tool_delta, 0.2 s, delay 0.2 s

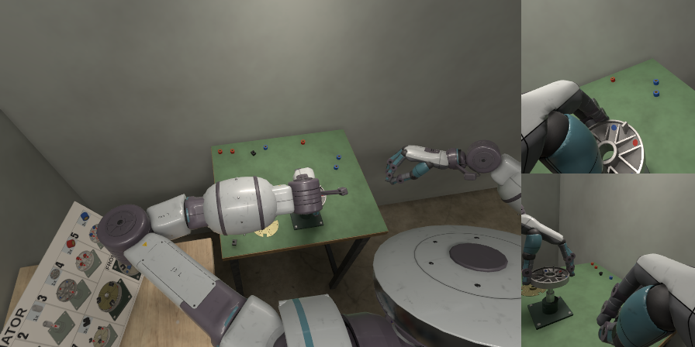R 433 844 584, -48 86 -15, -70 -28 66, 0, tips 21 51 153, 30 65 154, 6 63 154. L 166 891 545, 24 97 5, 19 0 -98, 102, tips 21 2 155, 30 -121 156, 6 -120 154. Base. Camera 1029, 0 81 58, 100 0 0

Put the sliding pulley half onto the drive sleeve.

R500500500t501502500i500497499m501499500 L497500510501497500485t500481502i500511502m500510500 B500500500
